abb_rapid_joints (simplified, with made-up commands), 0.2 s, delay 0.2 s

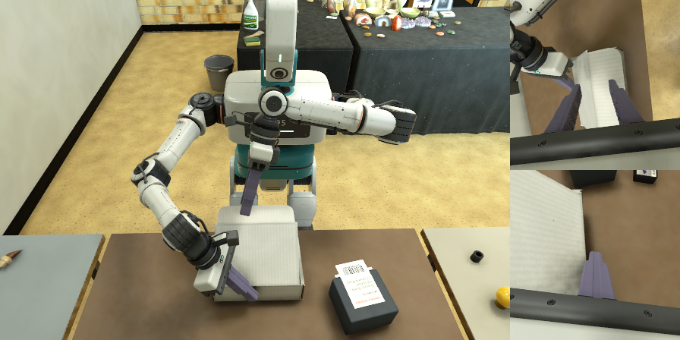R joints 80 25 -60 65 -87 85 -43, 609 -74 62, 10 53 -84, 98 -18 0, 0. L joints 115 8 -79 94 -88 87 -3, 449 -88 208, 42 -24 -87, -90 -3 -42, 50. Torso joints 203. Base. Camera 982 -48 827, -73 -2 -68, -2 100 -1
T_ROB_R: MoveAbsJ [80.3,25.0,-60.1,64.6,-86.9,84.9,-43.0], v10, fine, tool0;
T_ROB_R: g_MoveTo 0.0;
T_ROB_L: MoveAbsJ [115.2,8.3,-78.7,93.9,-88.5,87.2,-2.7], v10, fine, tool0;
T_ROB_L: g_MoveTo 49.9;
Set_torso [203.0];
Set_base [0.0,0.0,0.0];

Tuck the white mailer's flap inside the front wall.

T_ROB_R: MoveAbsJ [80.3,25.0,-60.1,64.5,-86.8,85.0,-43.2], v10, fine, tool0;
T_ROB_R: g_MoveTo 0.4;
T_ROB_L: MoveAbsJ [112.0,9.6,-82.7,98.3,-92.0,82.8,-0.4], v150, fine, tool0;
